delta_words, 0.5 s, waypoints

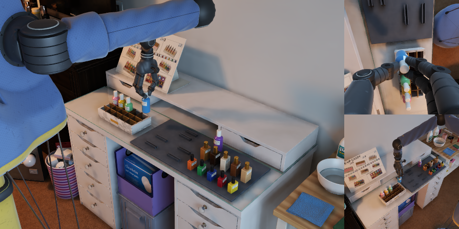R -133 938 1776, -6 100 -4, -79 -7 -60, 8, tips 0 -15 176, 15 17 178, -15 14 177. Base. Camera 1136, -1 51 86, 100 1 0

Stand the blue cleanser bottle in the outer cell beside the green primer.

R left 62 down 18 away 50 ccw 1 close 8t500512495i500489496m500493497 B500500500
